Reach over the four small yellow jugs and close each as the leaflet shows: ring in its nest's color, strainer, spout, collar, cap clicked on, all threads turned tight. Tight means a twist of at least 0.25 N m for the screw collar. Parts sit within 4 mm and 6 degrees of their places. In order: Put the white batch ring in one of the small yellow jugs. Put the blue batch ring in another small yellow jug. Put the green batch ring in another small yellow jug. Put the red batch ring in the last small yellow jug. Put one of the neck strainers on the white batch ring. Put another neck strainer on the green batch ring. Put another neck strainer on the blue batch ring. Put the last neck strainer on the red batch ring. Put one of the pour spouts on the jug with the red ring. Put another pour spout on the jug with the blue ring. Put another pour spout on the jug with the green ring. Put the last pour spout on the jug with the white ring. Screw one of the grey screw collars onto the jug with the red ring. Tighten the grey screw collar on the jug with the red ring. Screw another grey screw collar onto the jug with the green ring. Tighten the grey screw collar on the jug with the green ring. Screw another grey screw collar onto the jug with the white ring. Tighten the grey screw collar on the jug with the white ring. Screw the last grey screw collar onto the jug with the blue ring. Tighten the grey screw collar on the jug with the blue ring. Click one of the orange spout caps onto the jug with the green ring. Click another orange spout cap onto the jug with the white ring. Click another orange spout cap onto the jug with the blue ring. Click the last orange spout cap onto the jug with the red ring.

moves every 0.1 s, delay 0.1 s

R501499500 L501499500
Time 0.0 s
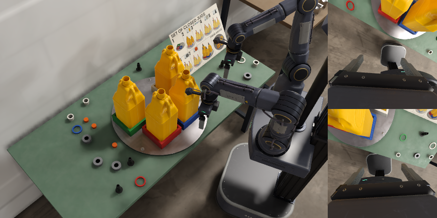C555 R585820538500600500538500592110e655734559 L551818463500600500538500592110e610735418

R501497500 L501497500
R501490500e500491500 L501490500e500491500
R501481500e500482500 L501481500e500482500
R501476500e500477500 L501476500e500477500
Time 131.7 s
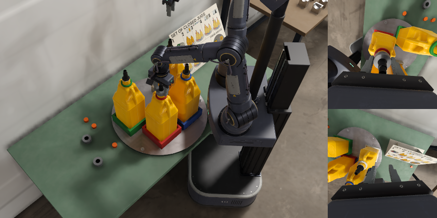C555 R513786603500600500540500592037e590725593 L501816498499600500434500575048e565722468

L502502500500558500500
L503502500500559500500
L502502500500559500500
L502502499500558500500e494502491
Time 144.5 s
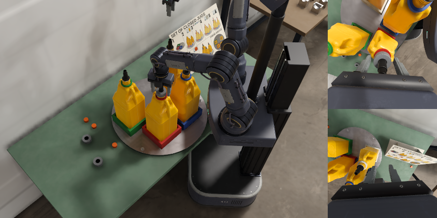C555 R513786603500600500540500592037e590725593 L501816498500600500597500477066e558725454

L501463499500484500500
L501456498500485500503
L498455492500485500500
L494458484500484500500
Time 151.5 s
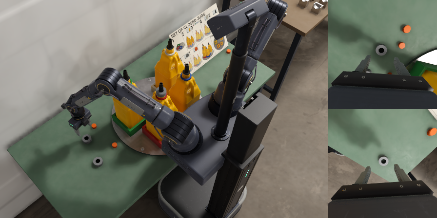C555 R631881601499600499502501600069e631753565 L399887488500600500555500584069e449769472

R510523500500490499500 L500505499
R504512499500494499500
R501504500
hold
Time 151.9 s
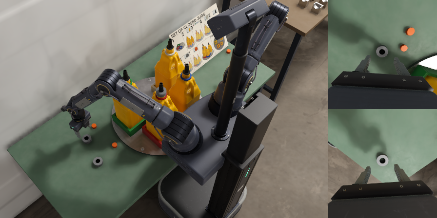C555 R633888601500600500491500600069e634758568 L399888488500600500553500585069e449770473

hold
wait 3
L500514499
L500529498
L500541498
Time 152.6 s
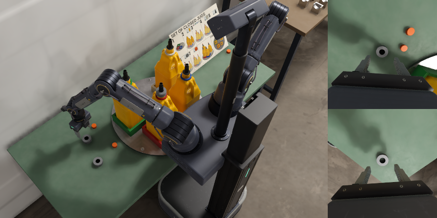C555 R634888601500600500492500600069e634758568 L399892487500600500553500585069e447775473

L500542498
L501533499
L501522499
L500509500
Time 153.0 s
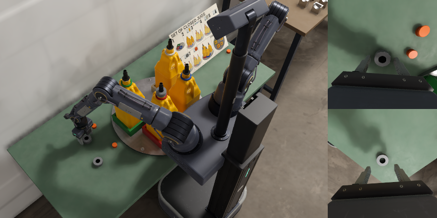C555 R633888601500600500492500600069e634758568 L399907487500600500553500585069e444786474

hold
hold
L500499499
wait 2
L500499499500499500460
L500499499500499500460
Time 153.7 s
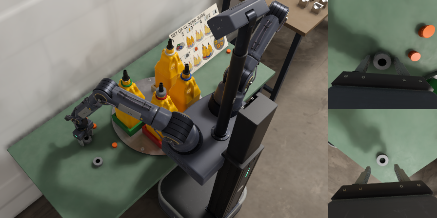C555 R634888601500600500492500600069e634758568 L399908487500600500553500585069e444787474

L500499499501500500460
hold
L500500499500500500460
L501500499500500500490
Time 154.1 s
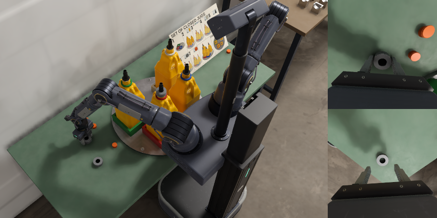C555 R634888601500600500492500600069e634758568 L399908487500600500552500585049e444786474

L501500499500500500490
L500500499500500500490
hold
hold
hold
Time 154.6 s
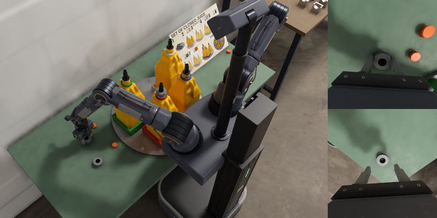C555 R634888601500600500492500600069e634758568 L399908487500600500552500585049e444787474

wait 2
L501488499500494500500
L501475499500487500500
L503461501500483500500
L507456503500482500500
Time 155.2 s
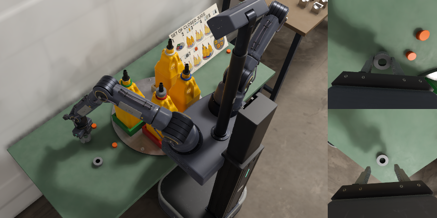C555 R634888601500600500492500600069e634758568 L400897488499600500536500593048e446779475

L509452504500481500500
L511452504500480500500
L513453505500480499500
L514453506500481499500
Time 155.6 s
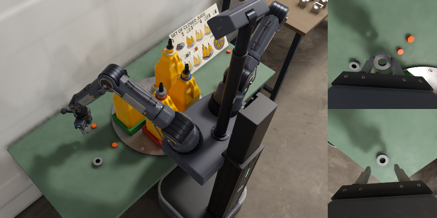C555 R634888601500600500492500600069e634758568 L404878490500600500509500600048e455763476

L514453506500481499500e527468506
L515452506500481500500
L516453506500481500500
L516455506500481500500
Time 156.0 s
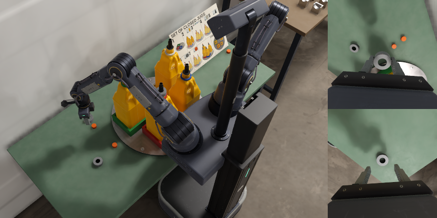C555 R634888601500600500492500600069e634758568 L410860493499600500485500599048e466749478

L516455506500480499500
L516454507500480499500
L517454507500481500500
L517455507500481500500
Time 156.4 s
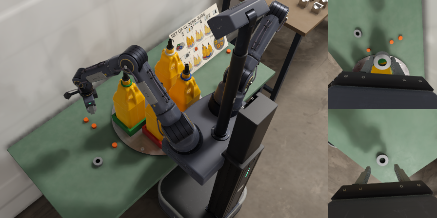C555 R634888601500600500492500600069e633758568 L416842496500600500458500591048e478739476

L518455507500481500500
L519455508500481499500
L520457508500481499500
L520457508500481500500e528488496
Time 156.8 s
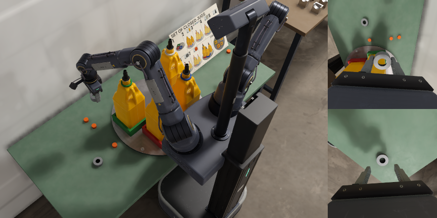C555 R634888601500600500492500600069e633758568 L424823500500600500435500576048e490731473

L521456509500480500500
L522457509500481500500
L523458510500481499500
L525461510500481499500
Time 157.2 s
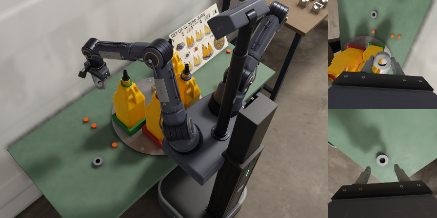C555 R634888601500600500492500600069e633758568 L433806504499600500417499555048e501727471

L528462513500480500500
L530465513500481500500
L534470515500481499500
L537477516500480499500
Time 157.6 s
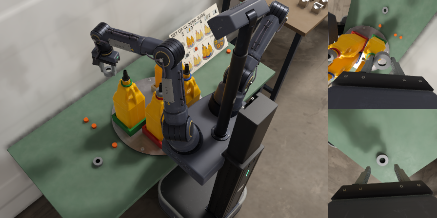C555 R634888601500600500492500600069e633758568 L446791510500600501405499530048e512724469

L536488517500480500500
L531497515500482500500e526503509
L521504509500487499500
L510505503500488499500
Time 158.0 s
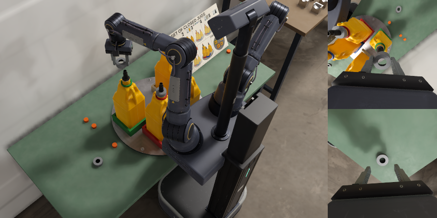C555 R634888601500600500492500600069e633758568 L458789517500600500400500505048e522725471

L503503500500473500500
L501501499500459500500
L501500499500469500500
L500500498500487500500
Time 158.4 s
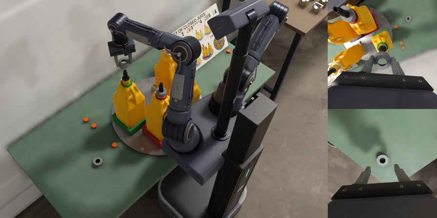C555 R634888601500600500492500600069e633758568 L459790517500600500407500464048e526728477

hold
hold
hold
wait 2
R500514499 L499515498500492500500
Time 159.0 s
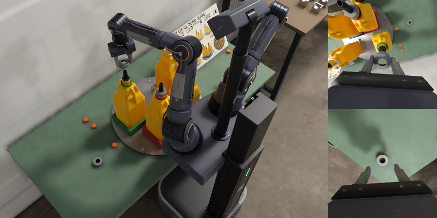C555 R634888601500600500492500600069e633758568 L459790517500600500408500462049e526728477

R500529499 L500529498500484500500
R499540499 L500534499500480500500
R499540500 L500529499501480500500
R500533499 L500525498501480500500
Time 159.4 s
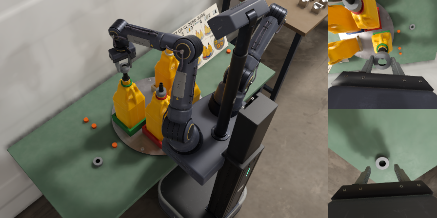C555 R634901601500600499492501600069e634770575 L459801517500600499418500443048e528731483

R500520498 L500521498500481501500
R500509499 L500518498500481501500
L499516498500482500500e507515519
L499514498501488500500e507515519
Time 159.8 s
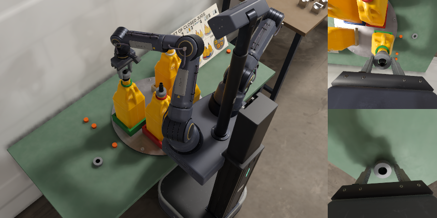C555 R634908601500600500492500600069e634775577 L459809517500600500437500423048e530736489

L500512499e505513515
L500509499500500500500
L500507498
L500504498
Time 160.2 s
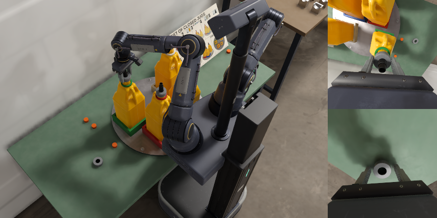C555 R634908601500600500492500600069e634775577 L459814517500600500442500418049e531739493

hold
hold
hold
L500500499
L501501499500504500500
